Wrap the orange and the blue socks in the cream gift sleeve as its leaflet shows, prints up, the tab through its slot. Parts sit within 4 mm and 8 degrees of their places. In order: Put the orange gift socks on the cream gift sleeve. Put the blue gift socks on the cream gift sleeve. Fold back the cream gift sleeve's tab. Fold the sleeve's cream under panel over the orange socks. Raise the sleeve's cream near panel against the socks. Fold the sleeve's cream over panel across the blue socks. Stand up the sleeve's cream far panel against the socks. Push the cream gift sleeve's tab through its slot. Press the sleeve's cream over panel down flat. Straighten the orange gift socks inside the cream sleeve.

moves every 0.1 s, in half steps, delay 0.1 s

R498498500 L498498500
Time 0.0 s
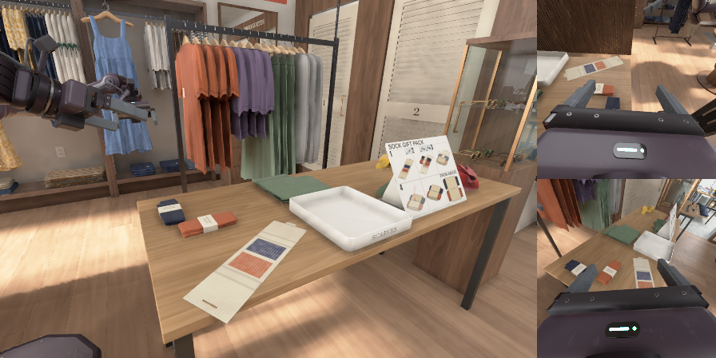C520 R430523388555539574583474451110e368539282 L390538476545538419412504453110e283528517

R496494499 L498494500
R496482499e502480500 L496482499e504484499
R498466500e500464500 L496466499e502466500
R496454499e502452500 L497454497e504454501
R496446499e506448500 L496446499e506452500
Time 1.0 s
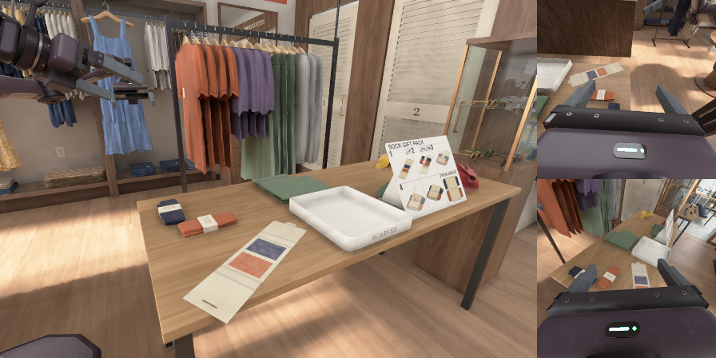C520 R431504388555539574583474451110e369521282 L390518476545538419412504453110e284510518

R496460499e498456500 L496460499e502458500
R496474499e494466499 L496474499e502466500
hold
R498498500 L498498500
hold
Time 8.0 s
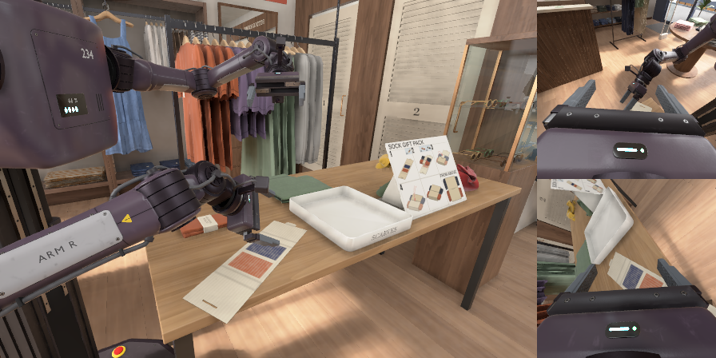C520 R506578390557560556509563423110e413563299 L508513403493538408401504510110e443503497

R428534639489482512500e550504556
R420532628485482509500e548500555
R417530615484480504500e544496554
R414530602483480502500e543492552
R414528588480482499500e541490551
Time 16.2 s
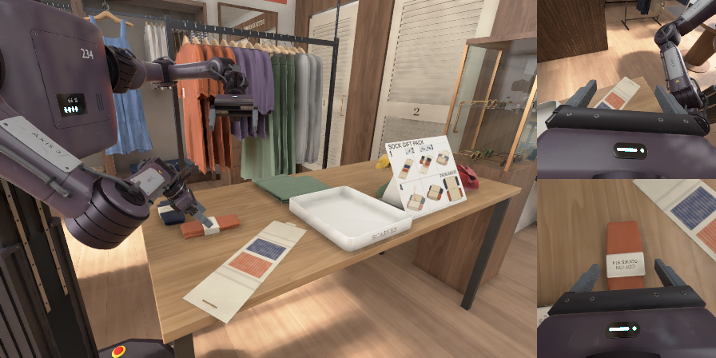C520 R455610440556579525542500409100e442551339 L481531423506550414400499492106e403494513

R512522509
R515526508
R516526508
R513518505
R508512502
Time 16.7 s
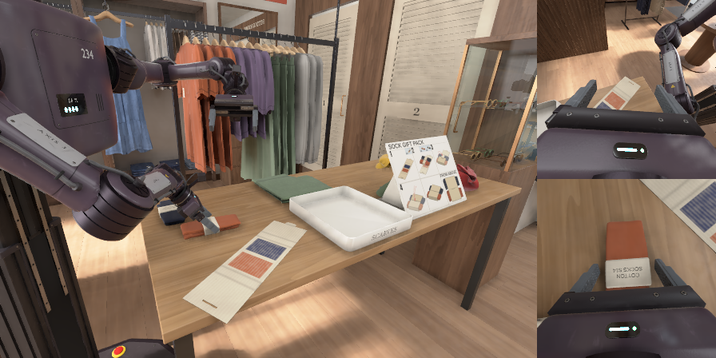C520 R459616443556579525542500409100e442550342 L481532424506550414400499492106e403494513

hold
hold
hold
R499498498500500500460
R499498498500498500460
R499500498500498500460
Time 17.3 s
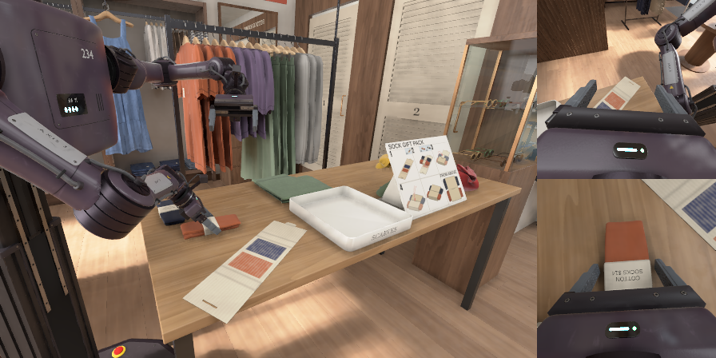C520 R460617443556579526542500409100e442550342 L481531424506550414400499492106e403494513

hold
R498498500
R498498500500502498467
hold
R499498498500500500500
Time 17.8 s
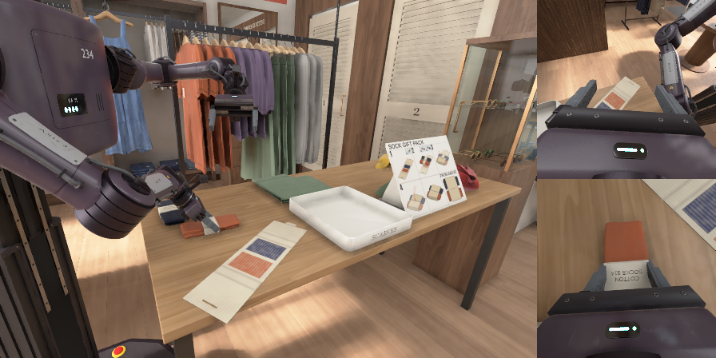C520 R460617443556579526542500409066e442550343 L481531424506550414400499492106e403494513

hold
hold
R499492498 L486506505502498500494
R501482496500504500500 L473514516504496501500
R505466487500510500500 L455526530506492501500
R512456476500518500500 L438536540508490502500
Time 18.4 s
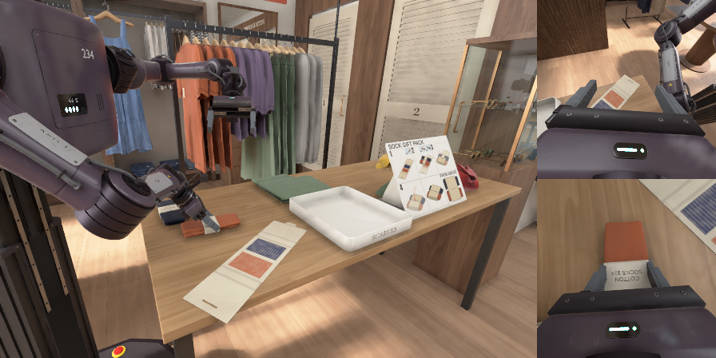C520 R461615442556579525540500409066e442550342 L477534426508552415401499490106e394489513

R522456460500526500500 L429544546508490502500
R534460449500532498500 L426548549510488502500
R542470438500536498500 L428550550510488502500
R543480435500536500500 L428552550510488502500e434452467
R544486433500536500500 L428554550512488503500
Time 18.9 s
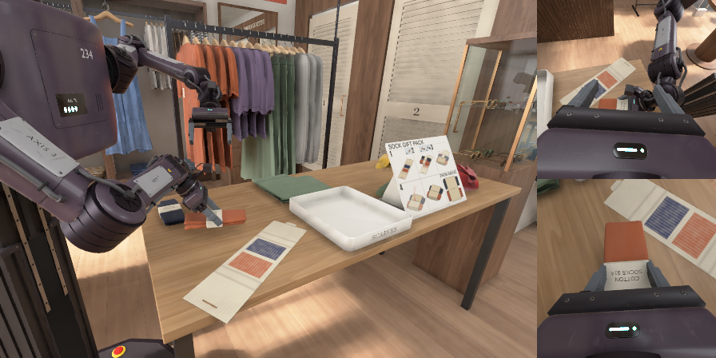C520 R469604430561579509514500401066e440553335 L458547440516559421402498479100e372472505

R546490433500536498500 L428554550512488503500
R544494433500536498500 L428556550511488505500
R544496433500536500500 L430558548510488502500
R544500431500536500500 L428562548510488502500
R542504432498534500500 L431562546511488505500e493484486
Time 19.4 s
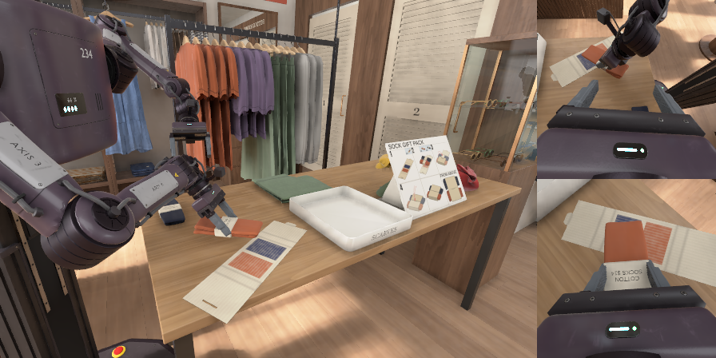C520 R482603411560579488479500402066e439555328 L439563454524566429406499467100e364461496

R542510432498534500500 L433564545511488505500
R539514436500534500500 L434568541512488503500
R535518445500526500500 L436572540512488503500
R525520457500518498500 L439576536510488502500
R515514475500510498500 L445580530508490502500e512538526
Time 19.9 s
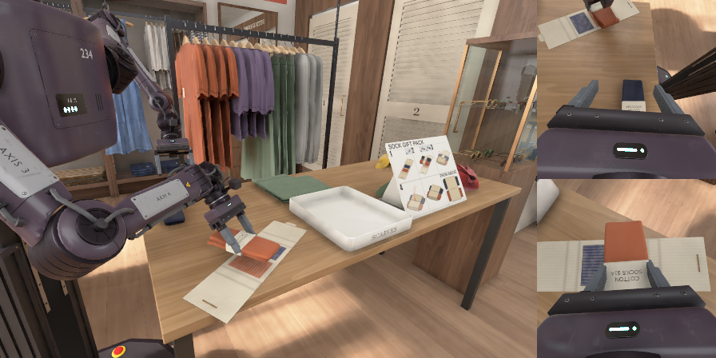C520 R493607395554579471452500412066e439555324 L421582466529574439410499456100e365462497

R505506489 L453584523508492502500e519548532
L464586514e547552543
R499500498500500500500 L474582504e570554549
L486562499e567546537
L495538495e548532522
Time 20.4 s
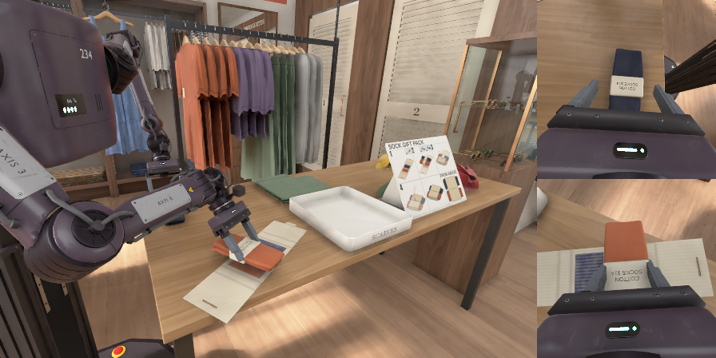C520 R495609393553579469450500414066e439555324 L411605470531576443412500452100e378476508

L498518493502498500500
R497496497 L497504497
hold
hold
hold
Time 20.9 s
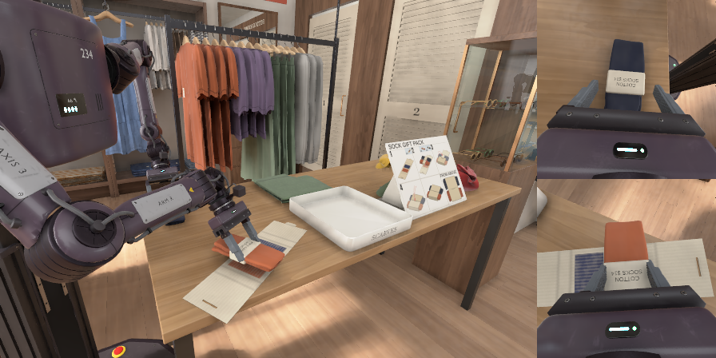C520 R495609393553579469450500414066e439555324 L411609470532577444413500451100e381478509

hold
L499498498
L497496495
hold
hold
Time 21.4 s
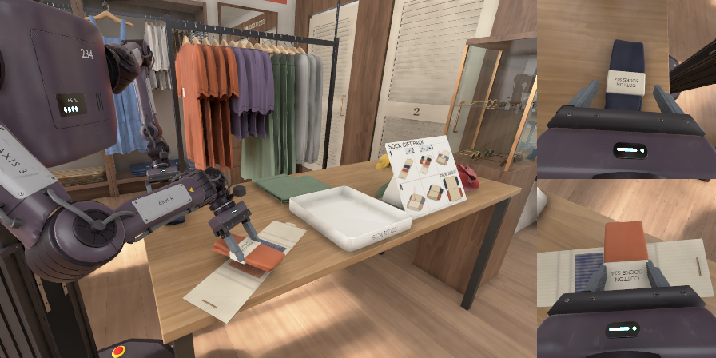C520 R495609393553579469450500414066e439555324 L411609470532577444413500451100e381477509

hold
R500506498 L501506496
R505516497 L503512488e521516507
R507526498 L507520481e532522512
R507530498 L508526477e536528513
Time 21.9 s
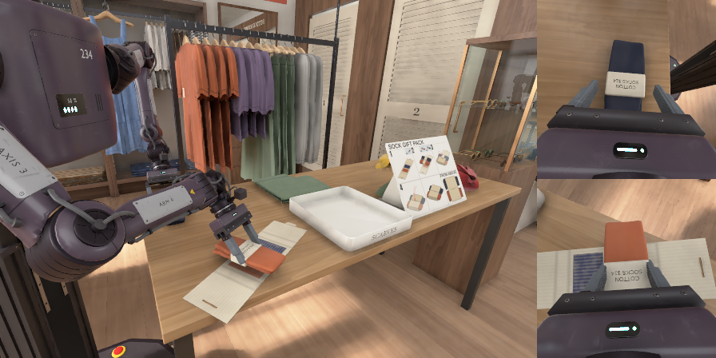C520 R496612392553579469450500414066e439555324 L412611468532577444413500451100e384481511

R502526499 L508526477e532532510
R498518500 L505524481e527530507
R498508500 L503516486
L500506492
hold
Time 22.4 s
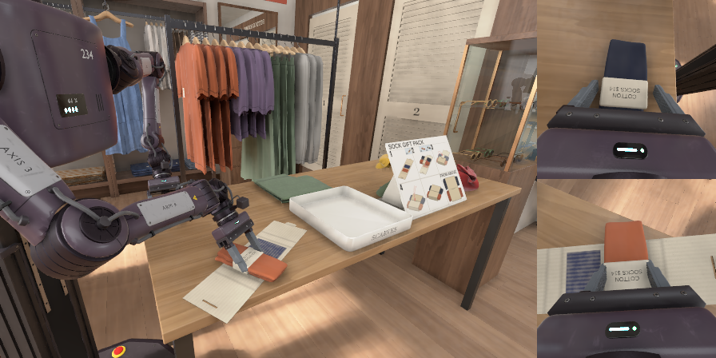C520 R497617393553579469450500413066e439555325 L414617464532577444413500451100e390487512

L499500498
hold
hold
R499500498500500500512 L500498498500500500460
L499498498500500500460
L499498498500500500460
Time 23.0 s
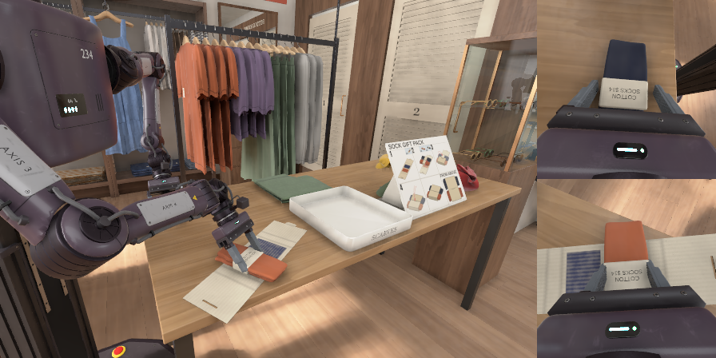C520 R497617393553579469450500413066e439555325 L414617464532577444413500451100e390487512

hold
L498498500500500500464
hold
hold
hold
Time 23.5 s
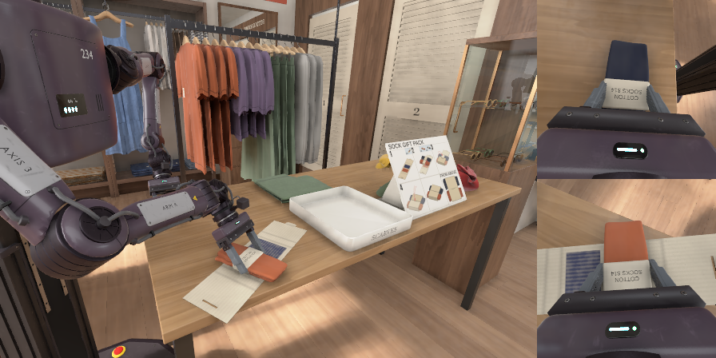C520 R497617393553579469450500414078e439555325 L414617464531577444413500451066e390487512

hold
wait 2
R496490499 L501490496
R494480499500500500497 L505480495
R492462498 L520466486500496500500
R489448495 L539456475500490500500
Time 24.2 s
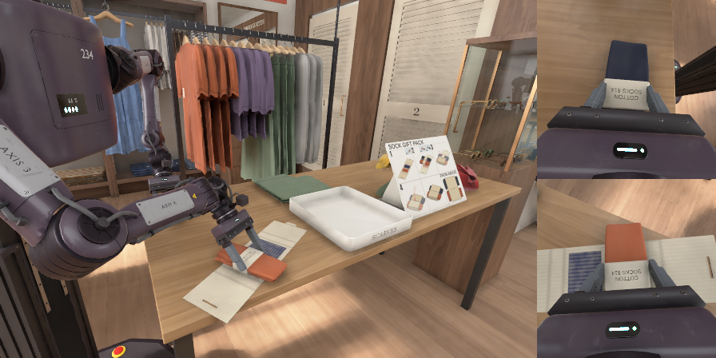C520 R496613393553579469450500413078e439555324 L416613462532577444413500450066e388483512

R480440483504498499500 L561456462500488500500
R470440464506494500465 L578462452500486500500
R461450441506492500500 L588472446500484498500
R454466422507492498460e469496401 L592480445500484498500
R450480413507490498472e464484390 L592486445500484500500
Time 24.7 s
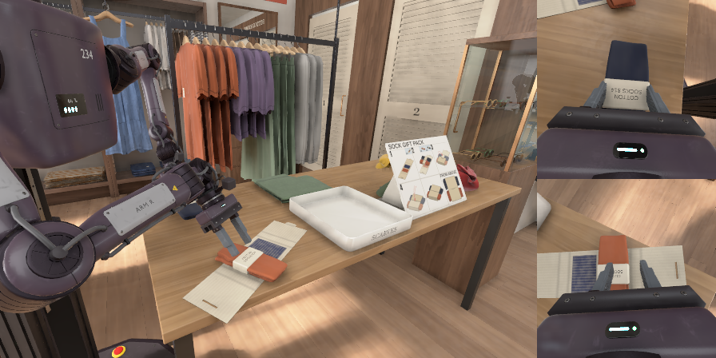C520 R487599381555580477455505411033e433556306 L438604450540577449421500438066e388483512

R449494409506490500474e456476388 L592490447500484500500
R452506414506492500500 L592492447500484500500
R457514425506492500495 L592494447500484500500
R472514448 L592496447500484498500
R483512469502498500500 L594498447500484498500
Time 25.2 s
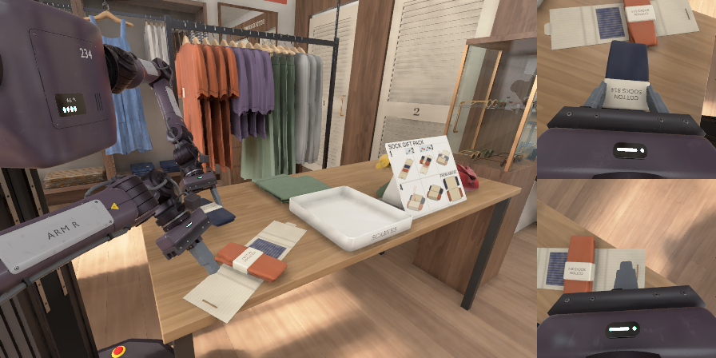C520 R476600360557581486462511408000e424547280 L464603436547577456432500427066e400498513

R491508485 L592500447500484500500
R495502495 L592502447500484500500
L590502446502484500500e583552472
L590504444502484500500e588550462
L590510446500486498500e584546455
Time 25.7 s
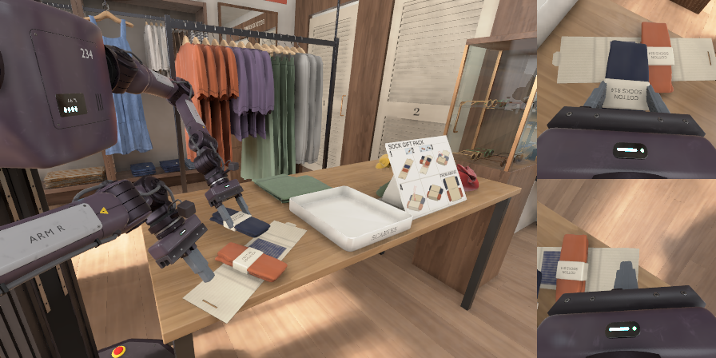C520 R475601358557581486462511408000e424546279 L490604421553577464444500417066e422514506

L581516450500488498500
L564516460500492500500
L544514472500494500500
L522508487
L505502495
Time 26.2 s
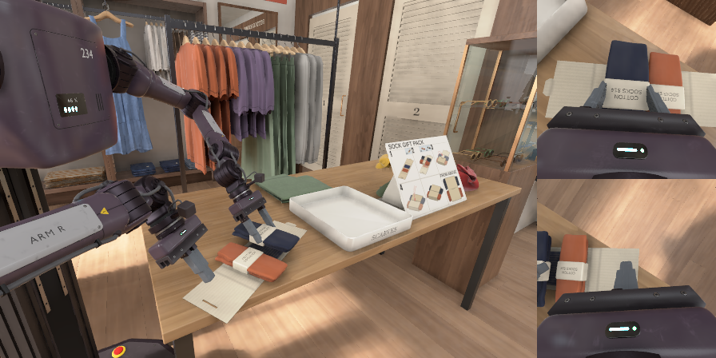C520 R475601358557581486462511408000e424546279 L506608412555577468450500414066e435522497

hold
hold
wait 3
R498500500 L496498501
R500500502
hold
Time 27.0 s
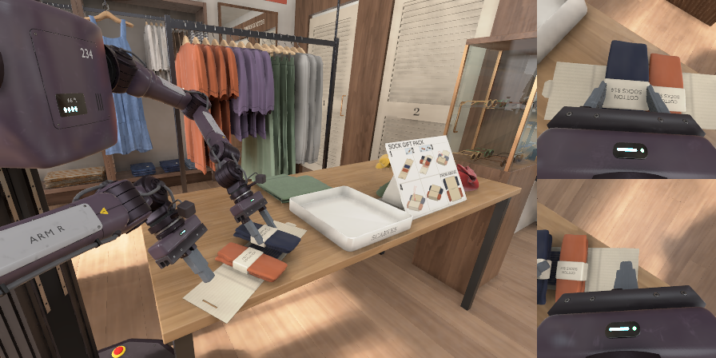C520 R475601358557581486462511408000e424546279 L506609412555577468450500414066e435522497

hold
hold
L498504500
L498510500
L498516500
L500522498
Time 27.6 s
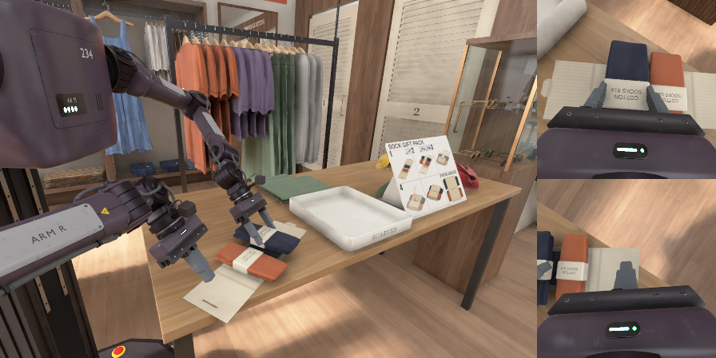C520 R475601359557581486462511408000e424546279 L506610412555577468450500414066e435523496

L499526498
L498524500
L498516501
L498508500
L498504500
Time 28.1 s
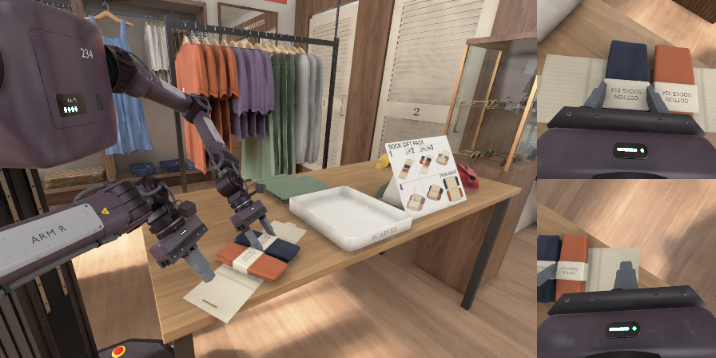C520 R475601359557581486462511408000e424546279 L506616412555577468450500414066e436525494

L498502500500500500512
hold
hold
hold
hold
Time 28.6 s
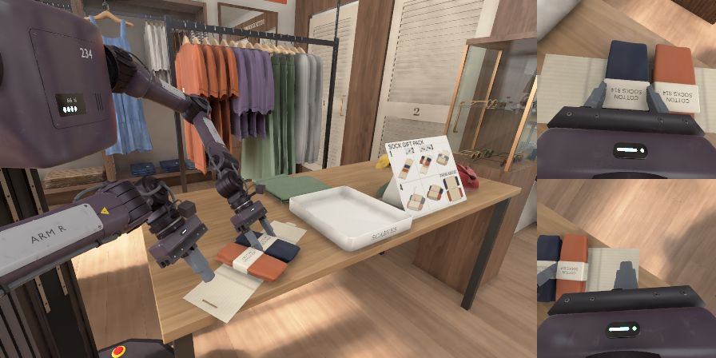C520 R475601359557581486462511408000e424546279 L506617412555577468450500414076e436526494

hold
hold
hold
R505504514 L496490501
R515510529 L496478501500500500497
R527524548 L497464505501500502500
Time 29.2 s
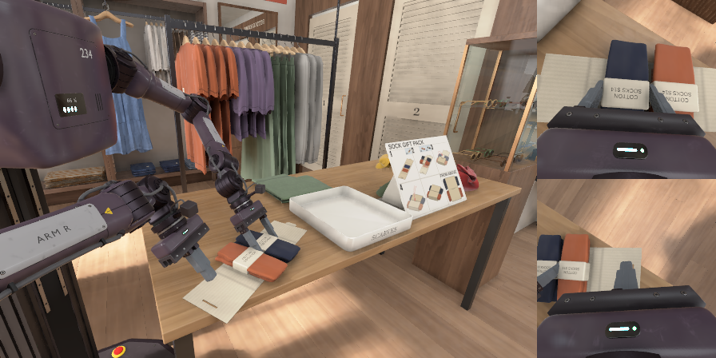C520 R477602362557581486462511408000e426548282 L506615412555577468450500414078e435525495

R534536562 L499458512504500507500
R530550559 L506462526511502515500
R524558545 L513470538515502522473
R515550524 L521482549518502525500
R504536509 L526494554520502528473
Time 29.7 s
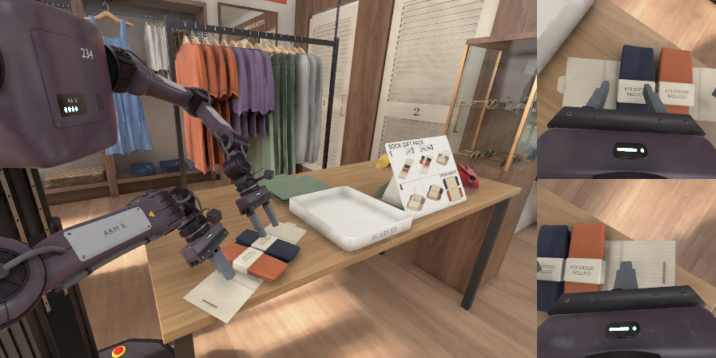C520 R485616375557581486462510408000e434552297 L509607421543587475448501414048e438518496

R498522500 L527498556521502530500
R497514497 L529500557521500530485
R492512492 L529506557521500530500
R489512485500498500500 L531508557521502530487
R484512475 L529508557519502530500
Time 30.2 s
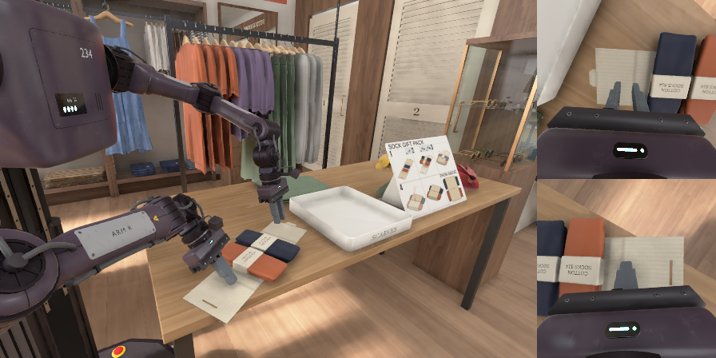C520 R485618375559580487463512408000e436550297 L517608437516598493447503415007e451515486

R479512468 L528510554520502528494
R478512464 L525514548515502520500
R478512464 L523520539511502513500
R481512468 L516530527506500508500
R485512476 L507536514
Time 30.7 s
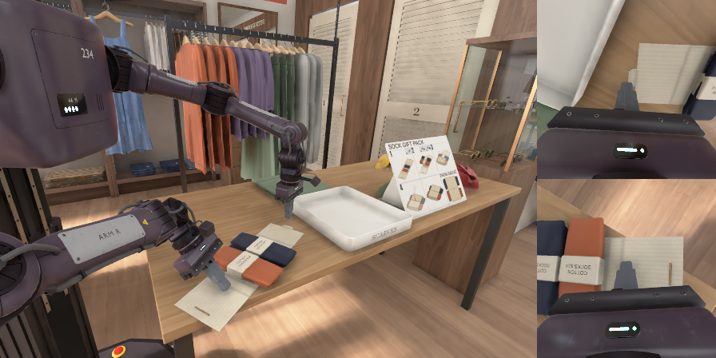C520 R481618369559580488463513408000e436547291 L524614449498600504445502416000e461516470

L500532506502500499500
L500524500
L499514498
L497506495
hold
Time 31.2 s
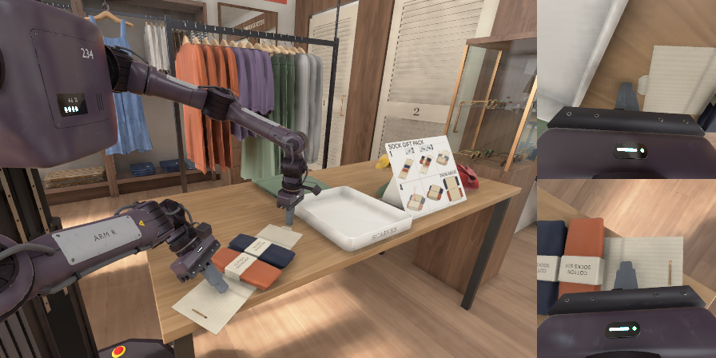C520 R481618368559580487463513408000e436547290 L525619450499600505445503416000e462518467

L497504497
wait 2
L497502497
L497500497
L494500492
L491498485
L490500483
L491500485
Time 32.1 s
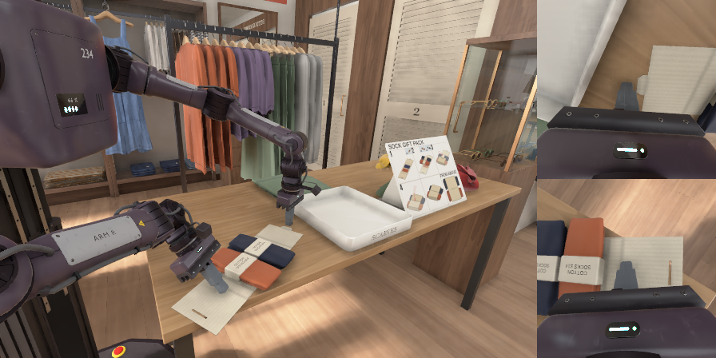C520 R481618368559580487463512408000e435547290 L524619449499600505445504416000e462518468

L493498488
L493498488498500500500
L496498493494500490500
L496494493486502480500
L495490495482502473500
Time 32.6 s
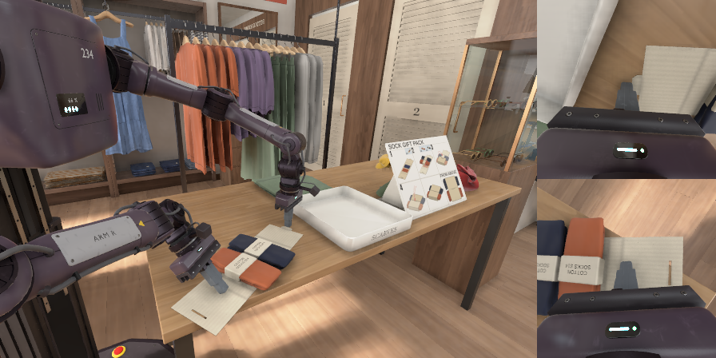C520 R480618368559580487463512408000e435547290 L523619448504600502445504416000e457518475

L495488495481500470500
L494488492485500476500
L495490488490500483500
L494494484492502492500
L490496481
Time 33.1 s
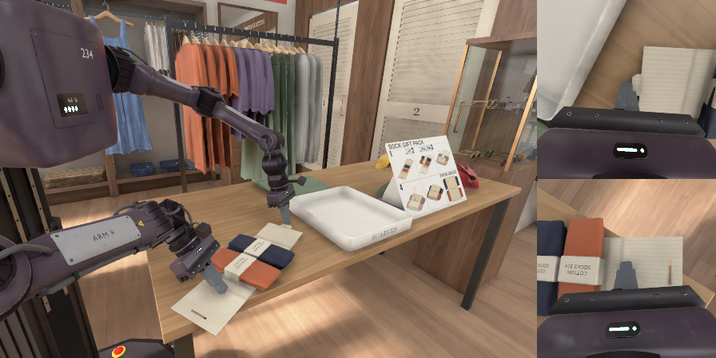C520 R480618368559580487463512408000e435547290 L523617447525596491447506415000e447518489

L489498479
L489500479
L487508478
L489508485
L492508490
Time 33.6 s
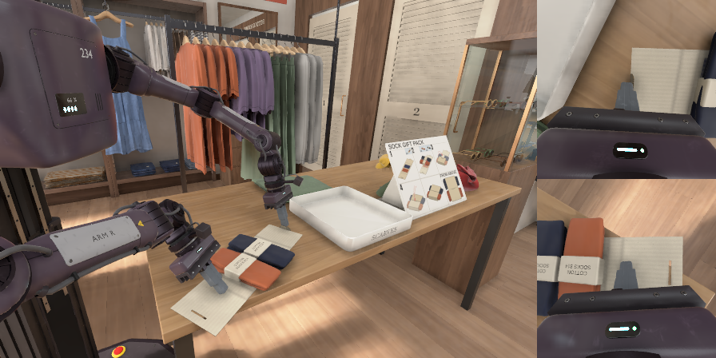C520 R480618368559580487463512408000e435547290 L520617443526596489446505416000e447519489

L496502493
L500490500500500498500
L504480507499500496500
L507472512496498493500
L507472512494500490500
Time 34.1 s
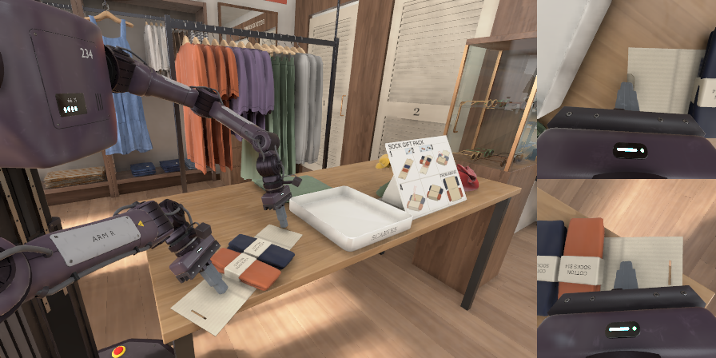C520 R480618368559580487463512408000e435547290 L520616443527595488446505416000e445518491

L502482507496500493500
L500492500
hold
hold
hold
